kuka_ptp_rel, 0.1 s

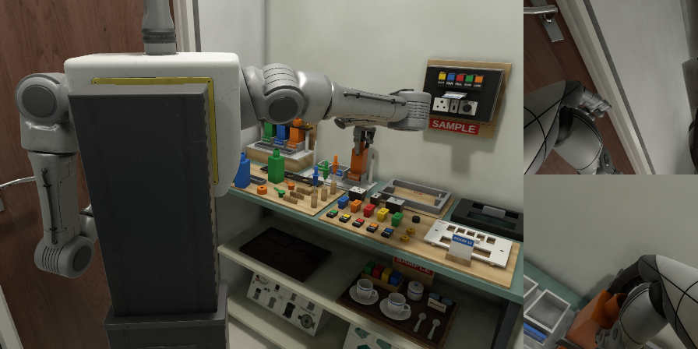R joints 28 78 -42 92 43 -60 75, 630 -635 146, 1 1 -100, 74 -67 0, 42, tips 14 22 134, 26 80 135, 7 80 135, -11 46 60. L joints -6 9 -18 136 -129 -96 -123, 204 317 441, -28 33 90, 0 -94 35, 104, tips 9 10 133, 25 -112 135, 6 -113 135, -11 -113 131. Torso joints 801. Base. Camera -701 -161 612, 92 -5 -39, -6 -100 0

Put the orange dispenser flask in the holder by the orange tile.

R: PTP_REL {A1 0.11, A2 0.08, A3 -0.24, A4 0.01, A5 0.03, A6 0.11, A7 0.12}
R: GRIP(27.2)
